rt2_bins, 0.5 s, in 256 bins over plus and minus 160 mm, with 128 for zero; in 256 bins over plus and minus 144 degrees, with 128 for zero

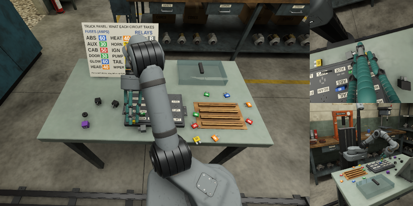R 339 286 70, -70 3 -71, -34 87 36, 34. Base. Head 2 54. Camera 14 171 646, 59 2 -81, 3 -100 0

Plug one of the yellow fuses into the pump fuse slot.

0 167 107 159 128 128 128 205 128 128 128 128 128
